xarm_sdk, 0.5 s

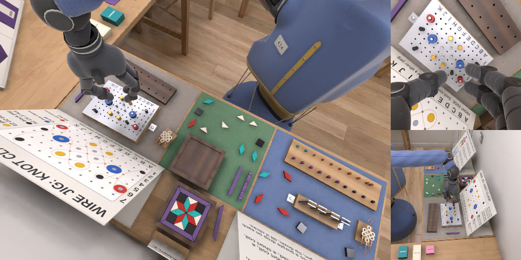R 780 -75 148, 0 0 -100, -95 30 0, 26, tips 0 -25 177, 15 23 178, -15 23 178. Base. Camera 757 255 634, -22 -26 -94, -86 50 6
arm.set_servo_cartesian([779.7, -74.9, 148.1, -180.0, 0.2, -107.7])
arm.set_gripper_position(142)
arm.move_thumb(0.0, -24.8, 176.7)
arm.move_index(15.2, 23.0, 178.1)
arm.move_middle(-15.2, 23.4, 178.0)
base.move(0.0, 0.0, 0.0)

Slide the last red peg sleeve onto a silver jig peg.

finish()
